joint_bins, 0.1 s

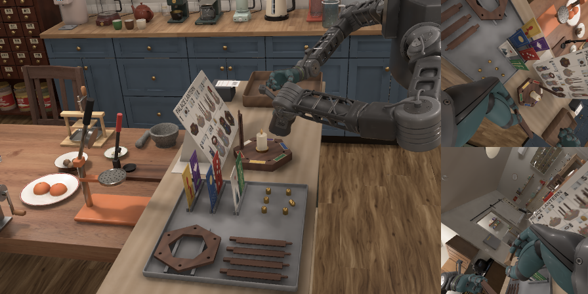R joints 44 70 -80 123 71 19 77, 448 -87 318, 0 100 0, 100 0 1, 28, tips 15 25 124, 23 68 126, 6 68 125, -10 40 66. L joints 54 75 -64 118 112 -55 104, 448 169 315, -10 -98 -19, -30 -15 94, 1, tips 15 -35 125, 16 -57 126, 7 -44 65, -10 -43 57. Torso joints 514. Base. Camera 434 1578 988, 13 -87 -48, -99 -11 -7

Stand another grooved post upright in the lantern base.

128 128 128 128 128 128 128 75 128 128 128 128 128 128 128 128 128 128 128 128 126 129 127 136 126 141 158 1 128 128 128 128 128 128 128 128 128 128 128 128 128 128 128 128
